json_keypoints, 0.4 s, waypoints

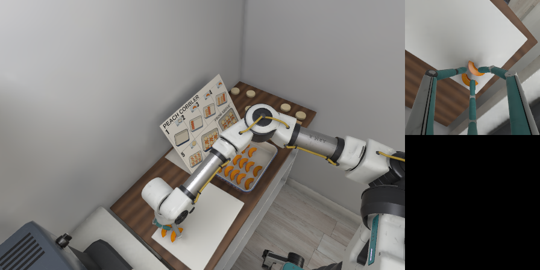R 604 127 62, 0 0 -100, -1 100 0, 32, tips 0 -23 199, 19 11 199, -19 11 199. Base. Camera 301 316 989, 36 -53 -77, -87 -48 -7
{"arm": {"points": [603.8, 127.0, 181.6, 604.2, 100.8, 61.6, 603.8, 153.0, 61.6], "thumb": [0.0, -22.7, 199.3], "index": [19.5, 11.5, 199.3], "middle": [-19.1, 11.3, 198.9]}, "base": [0.0, 0.0, 0.000]}

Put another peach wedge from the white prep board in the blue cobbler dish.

{"arm": {"points": [603.6, 127.4, 154.8, 604.3, 98.5, 34.7, 603.3, 156.7, 34.8], "thumb": [0.0, -25.7, 199.3], "index": [22.5, 12.5, 199.3], "middle": [-22.1, 12.3, 198.9]}, "base": [0.0, 0.2, 0.000]}
